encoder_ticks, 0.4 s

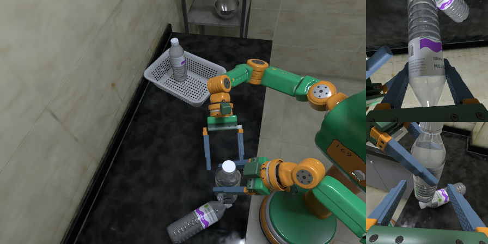R joints 63 73 -38 99 -58 68 -37, 423 -172 241, 41 75 -51, 87 -49 -1, 80. L joints 111 7 -89 87 -104 53 -133, 457 -141 253, 56 -56 -61, 71 70 0, 57. Torso joints 733. Camera 603 63 906, -19 -53 -83, -87 48 -11
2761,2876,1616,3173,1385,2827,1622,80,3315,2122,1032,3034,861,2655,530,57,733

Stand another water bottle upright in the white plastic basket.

2768,2776,1559,3205,1262,2750,1704,80,3318,2123,1034,3036,863,2658,531,45,733
